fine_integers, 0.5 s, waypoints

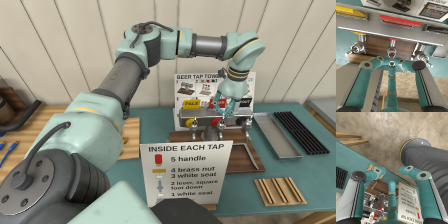R 396 -260 369, 0 0 -100, -79 62 0, 35, tips 0 -25 147, 22 13 147, -22 13 146. L 552 222 262, 0 0 -100, 100 -5 0, 11, tips 0 13 146, 12 -7 146, -11 -7 147. Base. Head 45 42. Camera 86 59 667, 52 53 -67, 71 -71 0
39613,-25953,36936,-13762,28197,1,3539,0,-2542,14702,2229,1295,14693,-2231,1313,14649,55212,22237,26173,-22718,-21694,-12,1090,0,1345,14592,1200,-668,14631,-1143,-654,14678,0,0,0,7838,7319

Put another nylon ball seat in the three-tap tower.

39631,-26005,36921,-13762,28198,-8,3542,0,-2551,14701,2233,1307,14688,-2275,1345,14671,55127,22301,25036,-22715,-21727,92,47,0,716,14279,276,-97,14114,-245,-84,14215,1,1,-2,7832,7319
